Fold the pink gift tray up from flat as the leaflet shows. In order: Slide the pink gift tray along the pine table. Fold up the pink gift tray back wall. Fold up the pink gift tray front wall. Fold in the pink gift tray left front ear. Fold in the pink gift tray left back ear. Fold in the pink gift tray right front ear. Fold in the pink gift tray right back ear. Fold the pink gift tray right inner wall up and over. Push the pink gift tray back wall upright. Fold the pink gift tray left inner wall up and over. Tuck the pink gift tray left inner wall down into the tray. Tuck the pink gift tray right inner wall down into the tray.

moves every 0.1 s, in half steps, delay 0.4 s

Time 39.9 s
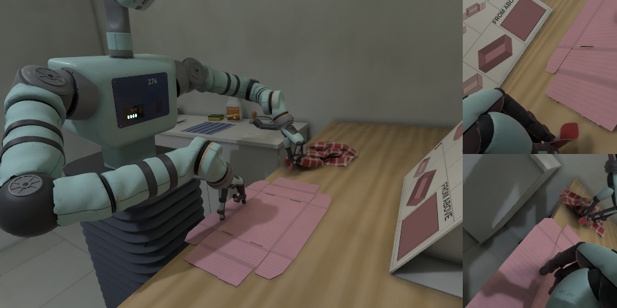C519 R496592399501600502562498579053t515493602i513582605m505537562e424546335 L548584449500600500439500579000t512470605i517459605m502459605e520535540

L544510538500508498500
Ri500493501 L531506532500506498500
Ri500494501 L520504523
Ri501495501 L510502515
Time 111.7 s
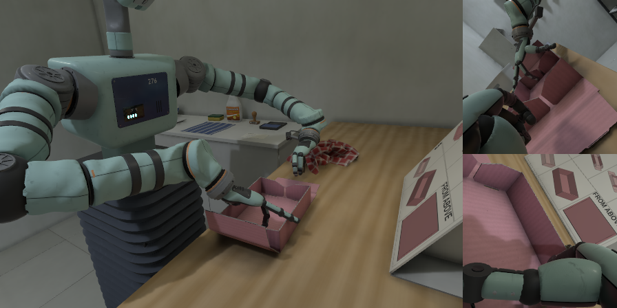C519 R506589371508600497599492492080t582481565i518556605m505630584e421536329 L544591430485594469542534584030t513490591i513432591m505463562e529537523

L490502485
L490502485
hold
hold
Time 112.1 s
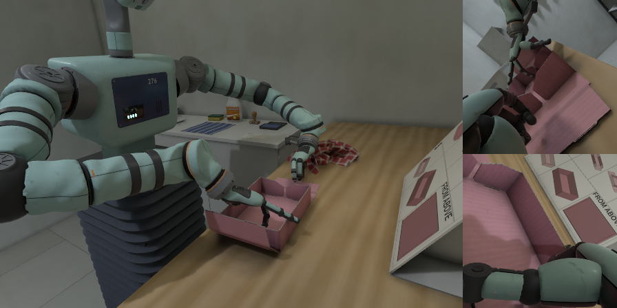C519 R506589371508600497599492492080t582481565i518556605m504630584e421536329 L543593429485594469542534584030t512489591i513432591m505463562e529538522

L493498493
L493494493t501499499
L495490495
L495488495t501497499
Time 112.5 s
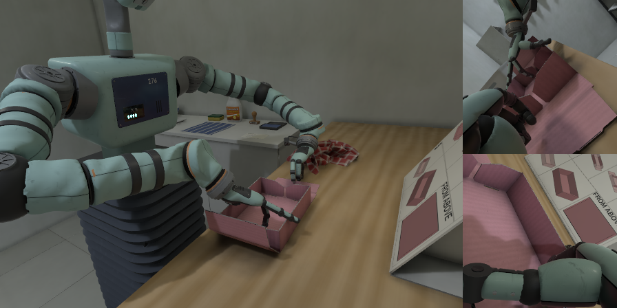C519 R506589371508600497599492492080t582481565i518556605m504630584e421536329 L542593428486594470542533585031t512491591i513432591m505463562e529538521

L493484493t501497499
L493482493
L493480491
L490478487t501496498
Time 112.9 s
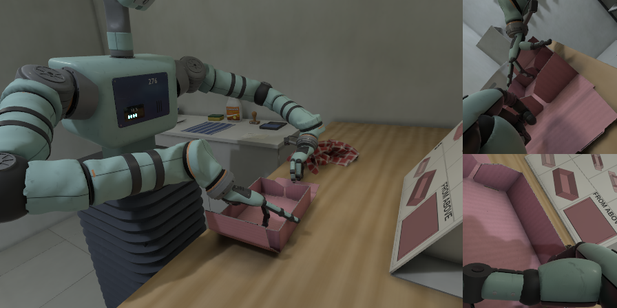C519 R506589371508600497599492492080t582481565i518556605m504630584e421536329 L542592428485594470542534584032t513492591i513432591m505463562e529538521

L490478485
L488478484t500496499
L485480480
L485484480
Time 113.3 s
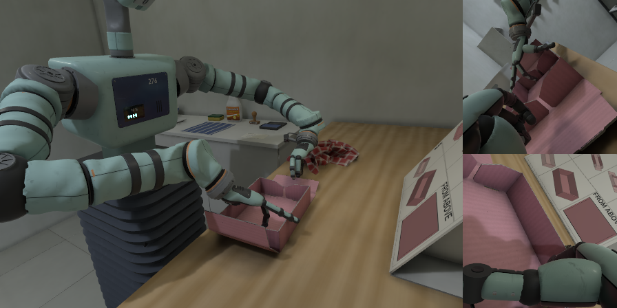C519 R506589371508600497599492492080t582481565i518556605m504630585e421536329 L541589427485594469542534584031t513491591i513432591m505463562e530536522

L490492485
hold
Lt500500499
Lt500501500
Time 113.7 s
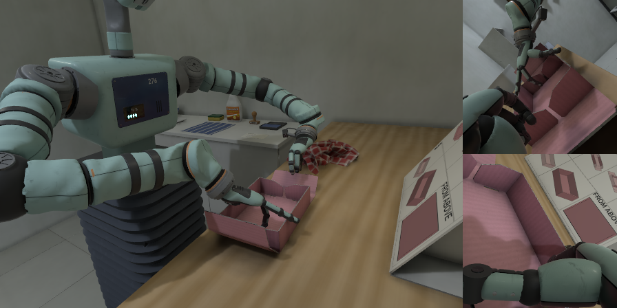C519 R506589371508600497599492492080t582481566i518556605m504630585e421536329 L540584425486594470542534585029t513489590i513432591m505463562e531534521

L496504499
L501508510502504500500t500502500
L507514523504506499500t500502500
L510524525
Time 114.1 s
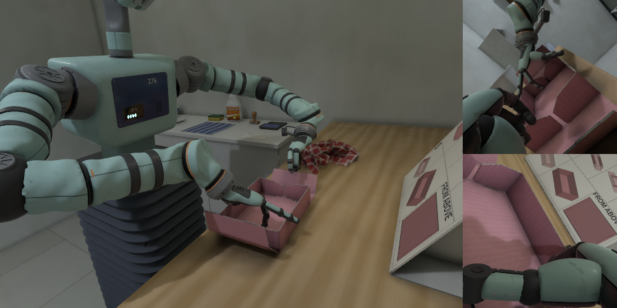C519 R506589371508600497599492492080t582481566i518556605m504630585e421536329 L539583424486594469542534584027t513487590i513432591m505463562e531534521

L509532521504500497500t500501500e498508502
L503534510e501508494
L498528498504500497500
L490516487
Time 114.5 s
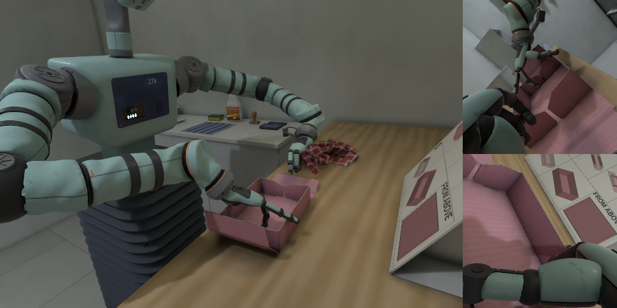C519 R506589371508600497599492492080t582481565i518556605m504630585e421536329 L540586427485595472544532584029t513489590i513432591m505463562e530535522

L485502478
L484488476502500500500
L487476478504500497500
L485456478506500497500
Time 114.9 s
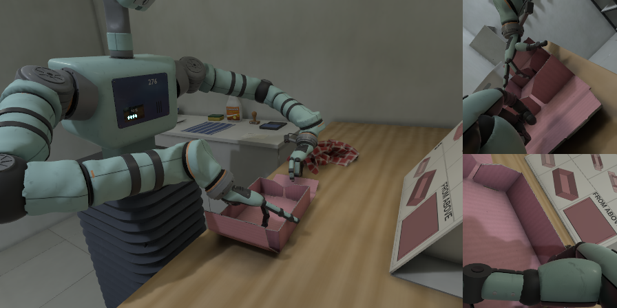C519 R506589371508600497599492492080t582481565i518556605m504630585e421536329 L541593429487596474544529585030t513490591i513432591m505463562e530537520

L480436473508500497500
L472432460509500495500
L468438450511500494500
L479460467
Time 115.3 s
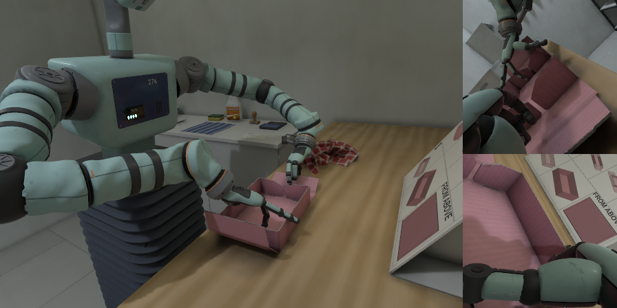C519 R506589371508600497599492492080t582481565i518556605m504630585e421536329 L538590424488596476545527585030t513490591i513432591m505463562e532533518

hold
hold
hold
hold
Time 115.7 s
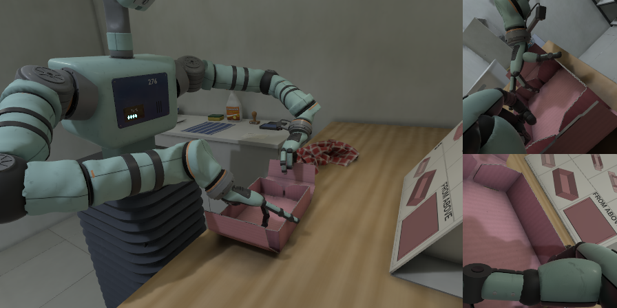C519 R506589371508600497599492492080t582481565i518556605m504630585e421536329 L533577415491598483545519587030t513490591i513432591m505463562e536525511

L482488470506500497500
L463482441511500494500e515474433
L456490432513500492500e512472419
L458504435515500492500
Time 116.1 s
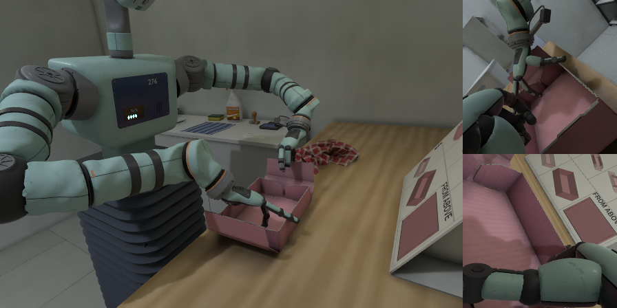C519 R506589371508600497599492492080t582481565i518556605m504630585e421536329 L533577415491598483545519587030t513490591i513432591m505463562e536525511

L469518452517500489500
L479526469515500492500
L487528482507500495500
L490526489t499500500
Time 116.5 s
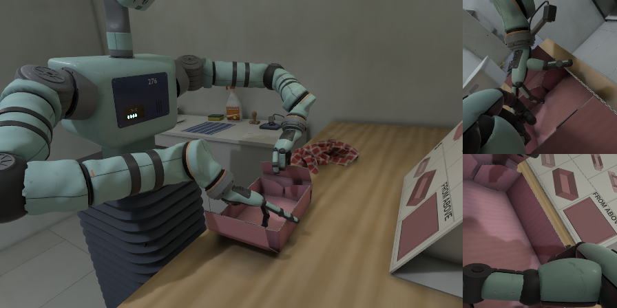C519 R506589371508600497599492492080t582481565i518556605m504630585e421536329 L525575403495599491546510588030t513490591i513432591m505463562e538520495

L495516497
L500500502
L508470515492500503500
L516444528487500508500
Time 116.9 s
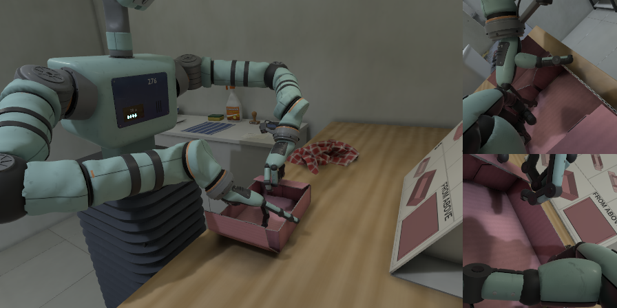C519 R506589371508600497599492492080t582481565i518556605m504630585e421536329 L521581397500600500547500589030t513490591i513432591m505463562e538521487

L521444535487500508500
L524456539491500505500t501500500
L524464541493500505500
L526466543491500505500
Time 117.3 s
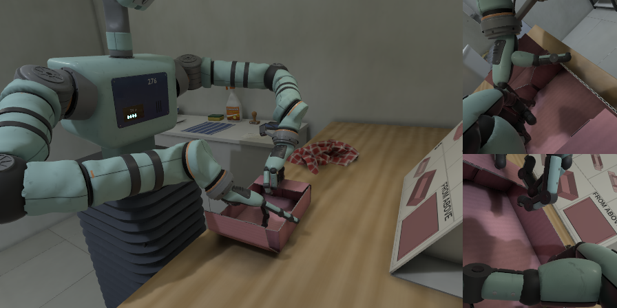C519 R506589371508600497599492492080t582481565i518556605m504630585e421536329 L522578398499600497546504589030t512490591i513432591m505463562e538520492

L537472561485500508500
L548480578479500511500
L548492580479500511500e479516578
L540500569483502511500
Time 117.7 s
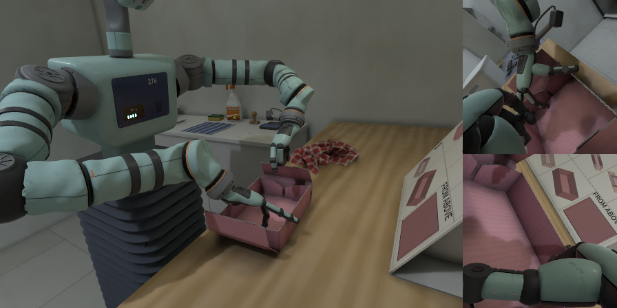C519 R506589371508600497599492492080t582481565i518556605m504630585e421536329 L528569407494599489546513588030t513490591i513432591m505463562e538518505

L524502539
L508500511498500502500
hold
hold
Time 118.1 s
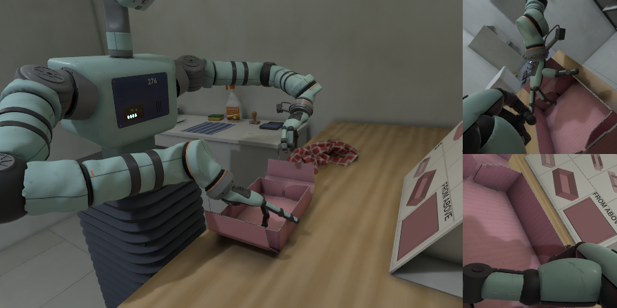C519 R506589371508600497599492492080t582481565i518556605m504630585e421536329 L537566422488596475544528585030t513490591i513432591m505463562e533521522

hold
Lt500501503i500498505m500500504
Lt503507509i501491511m499499517
Lt500513512i502484512m498482535
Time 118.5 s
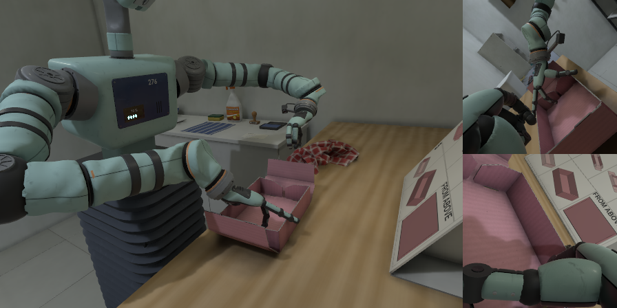C519 R506589371508600497599492492080t582481565i518556605m504630585e421536329 L539566425486595473544531584030t513490591i513432591m505463562e533521523

Lt498518509i503486508m498454538
Lt499513504i504489502m499454525
Lt500508500m500464508
Lt500503500i502498500m500483500
hold
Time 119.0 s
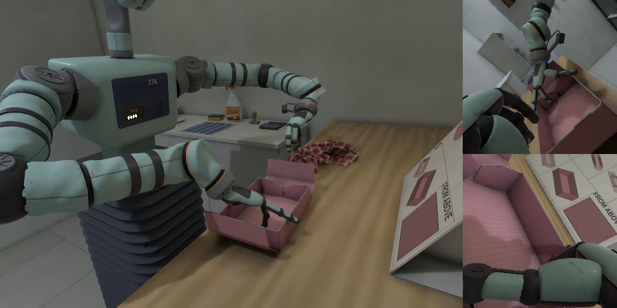C519 R506589371508600497599492492080t582481565i518556605m504630585e421536329 L539566425486595473544531584049t514499601i514418603m504457589e533521523

Lm500497500
L509496507498502500500t500490501i500509501m500506500
L527492522498506500500t500487501i500512501m500512500
L541496528496506503500t500487501i500512501m500512500
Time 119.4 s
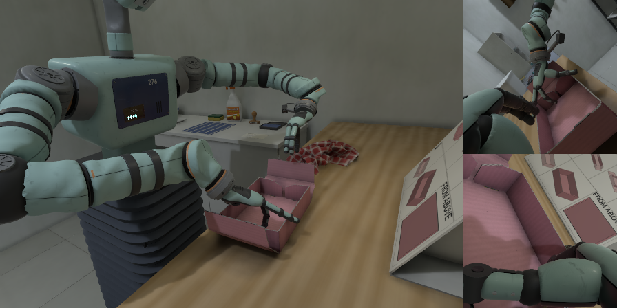C519 R506589371508600497599492492080t582481565i518556605m504630585e421536329 L539566425486595473544531584081t513510603i517410604m503412605e533521523

L539508521t500488500i500511500m500512500e495532497
L530520512498500500500t500488500i500512500m500512500e495544491
L521528505498500500500t500488500i500511500m500512500e496538488
L512532500t500498500i500501500m500502500
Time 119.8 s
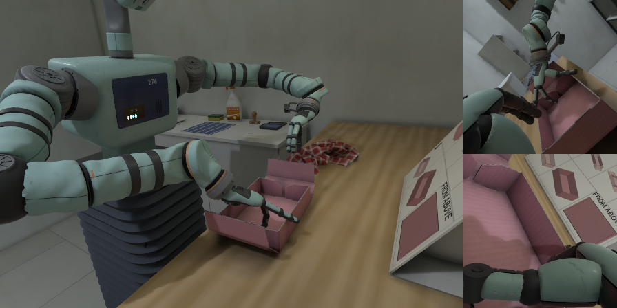C519 R506589371508600497599492492080t582481565i518556605m504630585e421536329 L543565429484595472546532583068t513500605i517421605m503419605e532522524

L506532499t501488498i500507499m500504499
L500526498t500498500i500504500m500504500
L495518497t500497500
L498510498t500498500i500502500m500501500
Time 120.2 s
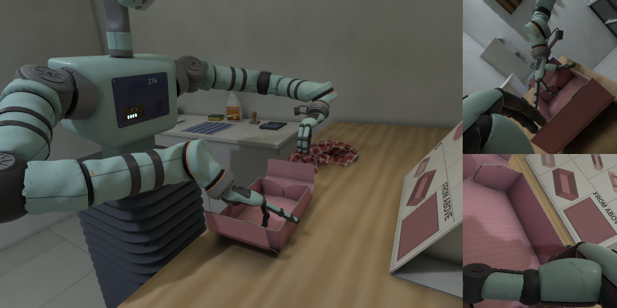C519 R506589371508600497599492492080t582481565i518556605m504630585e421536329 L549570431483594470547535581041t513487605i517434606m503433605e531530522

Lt501485497i500510498m500504499
Lt499500500i500501500m500501500
Li500498500
hold
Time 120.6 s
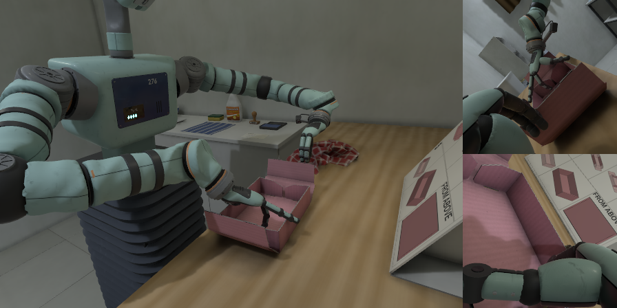C519 R506589371508600497599492492080t582481565i518556605m504630585e421536329 L550576430483594470547535581034t513483604i517438605m503437605e531533521

L492498489
L479498469t500502500
L468496450
L461494437
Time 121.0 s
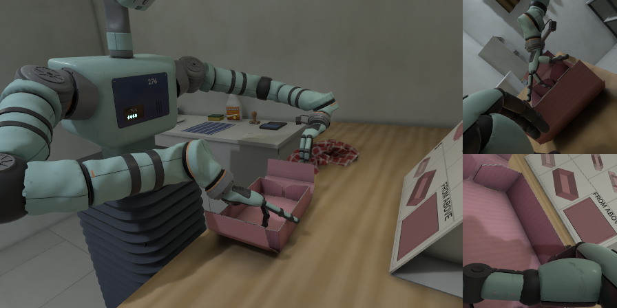C519 R506589371508600497599492492080t582481565i518556605m504630585e421536329 L550576430483594470547534582029t513481604i517440605m503438605e531533521

L456496434
L458500435
L464506445502500500500e508504456
L471510456504500497500
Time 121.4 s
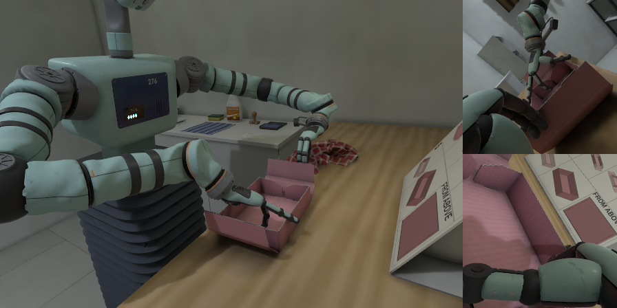C519 R506589371508600497599492492080t582481565i518556605m504630585e421536329 L545576422483594470547534582033t512483604i517438605m503438605e532535515

L477514467509500493500
L485514478517500489500
L490514485524500486500
L492516489528500484500
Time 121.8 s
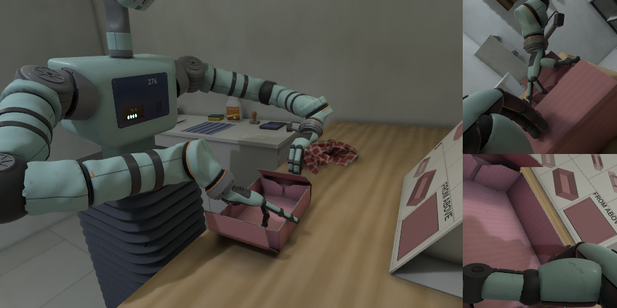C519 R506589371508600497599492492080t582481565i518556605m504630585e421536329 L537577409483594471547533582033t512483604i517439605m503438605e534536506

L495518493528500484500
L497518496522500487500
L498512498515500490500
hold
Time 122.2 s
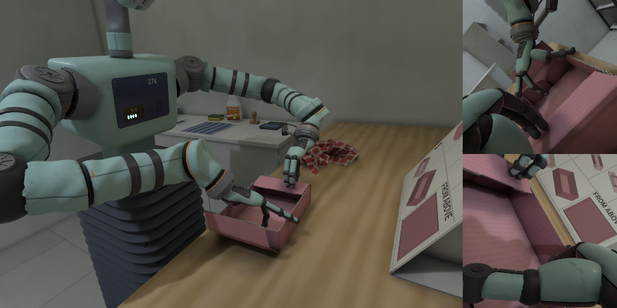C519 R506589371508600497599492492080t582481565i518556605m504630585e421536329 L534581405491599485549517585033t512483604i517438605m503438605e536531499

L500500502
hold
hold
hold
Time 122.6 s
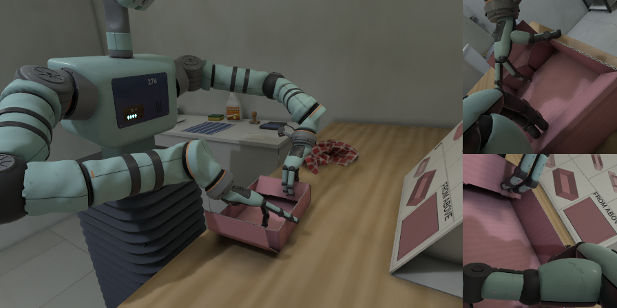C519 R506589371508600497599492492080t582481565i518556605m505630585e421536329 L534585404500600500550500587033t512484604i517438605m503438605e537528494

hold
L498500502m500501501
hold
L500498502
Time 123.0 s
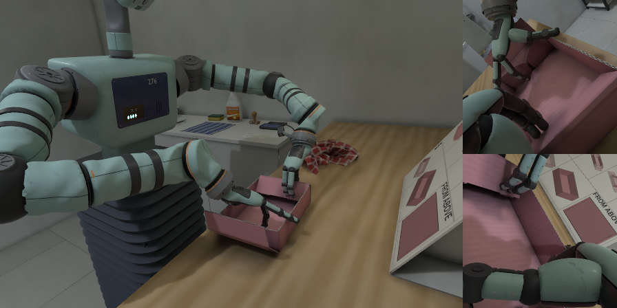C519 R506589371508600497599492492080t582481565i518556605m505630585e421536329 L534585404500600500550500587033t512484604i517438605m503438605e537528494

hold
Lm501500500
Lt500498500i500501500m500502499
L500504502t500495500i500504500
L501510504t501500500
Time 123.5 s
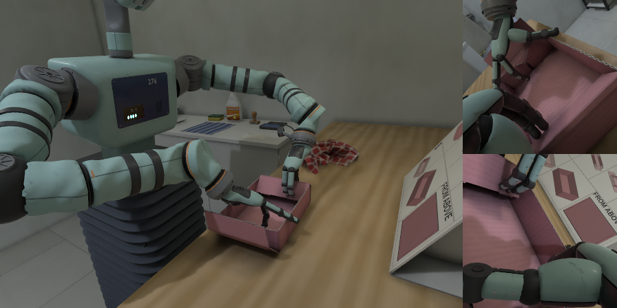C519 R506589371508600497599492492080t582481565i518556605m505630585e421536329 L534585405500600500550500587033t512484604i517438605m503438606e537528494

L503510506i500504500m500501500
L503508506t500498500i501500500
L503506506t500492499i500503500m500502500
L503504508i500503499
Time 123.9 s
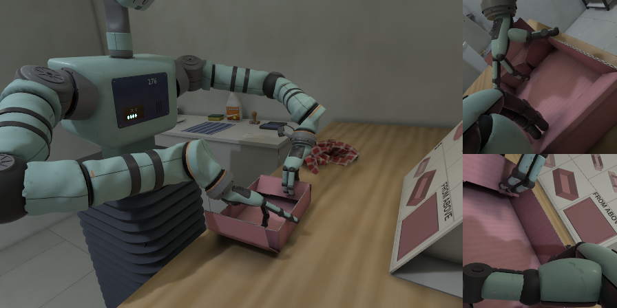C519 R506589371508600497599492492080t582481565i518556605m505630585e421536329 L534586405500600500550500587030t512482604i517440605m503439605e537529495

L503502506t500494499i500504499m500503499
L503500506t500496499i500504499m500503499
L501500504
L501500504
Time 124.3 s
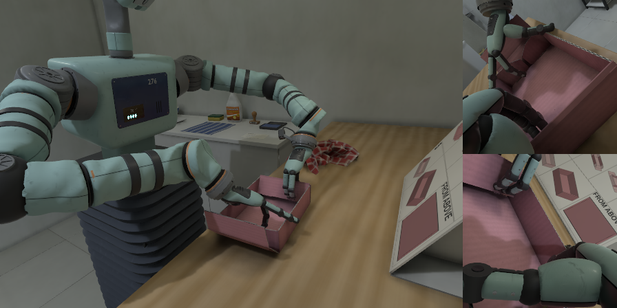C519 R506589371508600497599492492080t582481565i518556605m505630585e421536329 L535588406500600500550500587025t513479604i518442605m503440605e536530495

L500502502t500498500i500504500m500502500
L500502502t500497500m500502500
L498502502t501496499i500505499m500503500
L500504502t501494499i500506499m500504500
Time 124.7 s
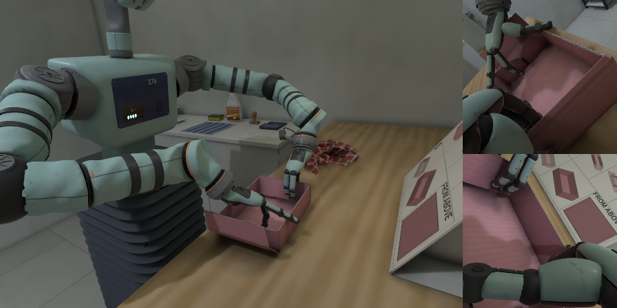C519 R506589371508600497599492492080t582481565i518556605m505630585e421536329 L535588407500600500550500587018t513474603i518444605m503443605e536530496

L500504502t501494498i499507498m500504499
L500504502t500494498i499507498m500504499
Lt500493498i499507498m500504499
Lt500493498i500507498
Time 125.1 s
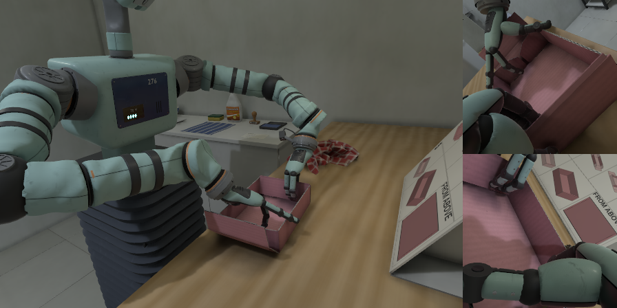C519 R506589371508600497599492492080t582481565i518556605m505630585e421536329 L535589407500600500550500587013t513471603i518446605m503445605e536531496

Lt501492497i500507498m500503499
Lt501490497i500508498m500504499
Lt501489497i500508498
L498500500t501489496i500508497
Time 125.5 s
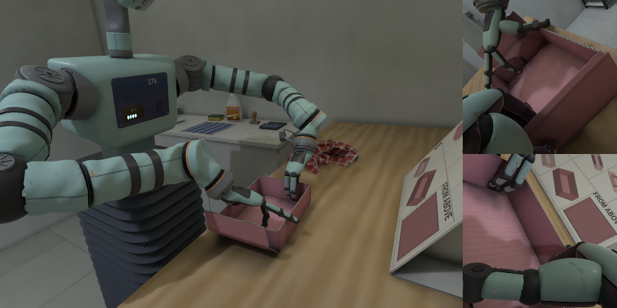C519 R506589371508600497599492492080t582481565i518556605m505630585e421536329 L536590407500600500550500587007t513468602i517449604m503448604e536531496

Lt501489496i500509497m500504499
Lt501488496m500505499
hold
hold
